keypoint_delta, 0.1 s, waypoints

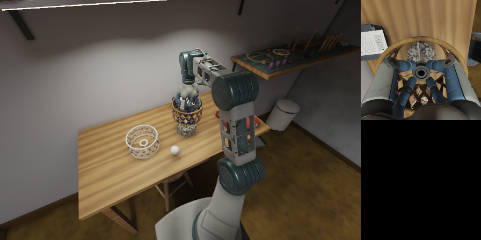R 38 519 615, 0 100 1, -42 1 -91, 40, tips 0 -29 157, 30 0 158, 0 30 158, -29 0 157. Base. Head -18 45. Camera 698, 0 71 71, 100 0 0

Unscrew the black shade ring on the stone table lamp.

R500500500528500485471500514t500497500i504500500m500503500r497500500 E499499
